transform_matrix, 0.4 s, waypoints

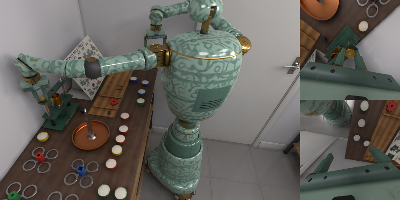R 313 160 314, 0 -1 -100, 0 100 -1, 110. L 85 821 221, 4 -1 -100, -9 100 -1, 28. Base. Camera -765 526 892, 71 -23 -67, -28 -96 4
right matrix: -1.000 0.001 -0.003 0.313 0.001 1.000 -0.008 0.160 0.003 -0.008 -1.000 0.314; gripper: 0.110
left matrix: -0.995 -0.090 0.036 0.085 -0.091 0.996 -0.009 0.821 -0.035 -0.012 -0.999 0.221; gripper: 0.028
base: 0.000 0.000 0.000

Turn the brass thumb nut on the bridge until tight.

right matrix: -1.000 0.000 -0.001 0.305 0.000 1.000 0.000 0.161 0.001 0.000 -1.000 0.320
left matrix: -0.995 -0.093 0.036 0.086 -0.094 0.996 -0.009 0.822 -0.035 -0.013 -0.999 0.221; gripper: 0.041
